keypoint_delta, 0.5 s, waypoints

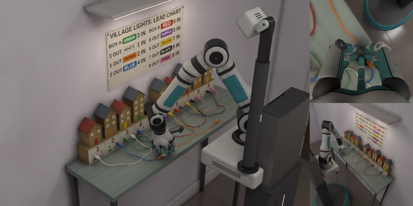R 72 1348 1848, 23 95 23, -67 32 -67, 21, tips 0 -21 143, 16 -5 142, 10 13 142, -11 15 142, -17 -6 142. Base. Camera 2229, 1 50 86, 100 -1 0

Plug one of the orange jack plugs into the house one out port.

R489500488509495510491504491t500497503i507498505m505506505r496505505l494498505 B500500500
